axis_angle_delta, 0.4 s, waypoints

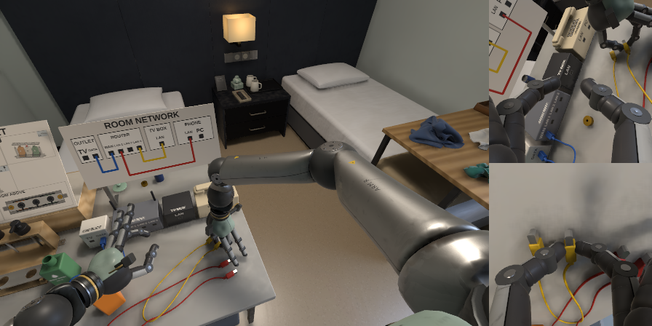R 536 -73 803, -8 11 -99, -84 -55 0, 6, tips 0 -13 143, 23 94 137, 0 11 145, -23 94 136. L 491 109 996, 67 -61 -43, -69 -30 -66, 21, tips 0 20 145, 23 -100 132, 0 -19 147, -23 -100 132. Base. Camera 134 -25 1541, 70 -24 -68, -33 -95 0

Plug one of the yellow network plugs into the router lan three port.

right position: -0.1 2.1 4.8; rotation: 0.69 -0.55 0.47 12.7; gripper: 0.0; thumb: 0.0 2.1 -1.1; index: 0.0 -0.8 0.5; middle: 0.0 -3.2 -1.9; ring: 0.0 -0.5 0.3
left position: -0.7 0.1 -0.7; rotation: -0.52 0.53 0.67 11.8; gripper: 2.1; thumb: 0.0 0.0 0.0; index: 0.0 -0.4 -0.3; middle: 0.0 0.1 0.0; ring: 0.0 -0.4 -0.3
base: 0.0 0.0 0.0
